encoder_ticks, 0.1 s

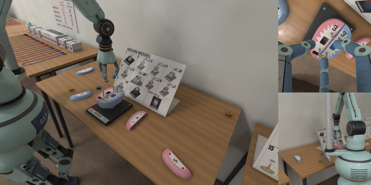R joints -22 22 118 -4 36 68, 393 156 189, 0 0 -100, 73 -69 0, 42, tips 0 -29 146, 25 14 147, -25 14 146. Torso joints 311. Base. Camera 437 -564 598, 14 80 -58, 99 -14 4
1802,2295,3387,2008,2459,2820,42,0,-29,146,25,14,147,-25,14,146,311,0,0,2048

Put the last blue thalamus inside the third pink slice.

1707,2325,3387,1992,2432,2895,42,0,-29,146,25,14,147,-25,14,146,311,0,0,2048
